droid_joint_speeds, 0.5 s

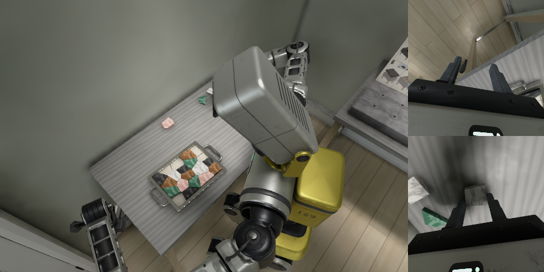R joints 89 92 -111 112 82 -70 133, 317 -439 824, 0 0 -100, -94 35 0, 44. L joints 77 55 -81 97 -98 89 -120, 460 279 883, -1 0 -100, 32 -95 0, 59. Torso joints 389. Base. Camera 113 392 1766, 20 -54 -82, -94 -35 0

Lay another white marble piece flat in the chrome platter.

[0.05, -0.03, 0.21, 0.27, 0.04, -0.27, -0.62, 0.69, 0.00, 0.00, 0.00, 0.00, 0.00, 0.00, 0.00, 0.47, 0.000, 0.000, 0.000, 0.000]
